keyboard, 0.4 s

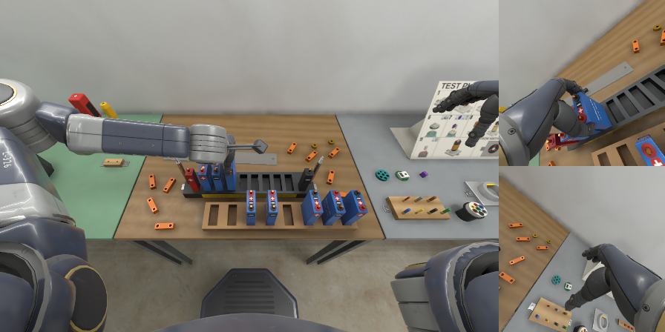R 495 307 345, 1 100 0, -1 0 100, 96, tips 15 -12 123, 21 106 124, 4 106 125, -13 107 122, -28 104 102. L -63 468 349, 1 100 0, 0 0 -100, 64, tips 15 -7 125, 24 -86 125, 6 -86 125, -10 -42 56, -22 -41 51. Base. Head 0 54. Camera 631, 0 81 58, 100 0 0

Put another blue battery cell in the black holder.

R> d1 L> a1 f1 x15
